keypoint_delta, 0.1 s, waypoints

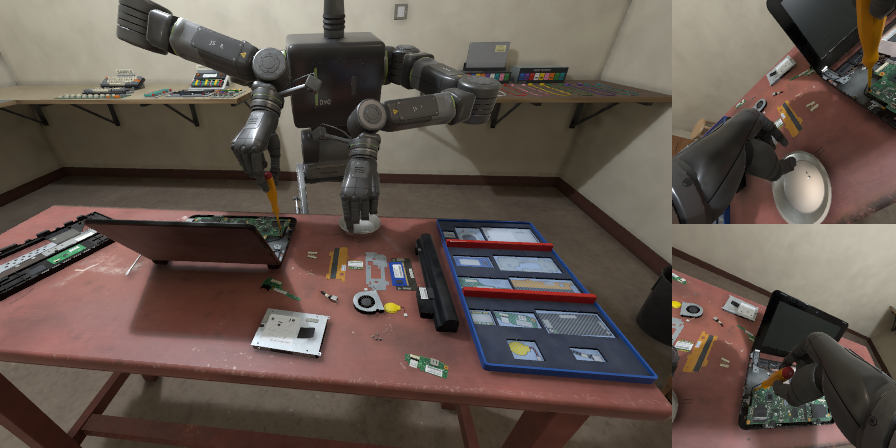R -142 257 562, 9 99 -6, -42 -2 -91, 8, tips 15 30 124, 15 61 126, 7 45 63, -10 43 56, -22 41 51. L 28 355 559, 0 100 0, 19 0 98, 9, tips 15 -30 125, 15 -64 126, 6 -43 75, -10 -40 66, -21 -39 60. Base. Camera 399, -1 54 84, 100 2 0

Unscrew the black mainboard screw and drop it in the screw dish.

R513501509488499469472499510t501509497i502490497m500500500r500499501l500500500 L502500500497499506496499497t500500500i501500500m500500500r500501499l500500498 B500500500
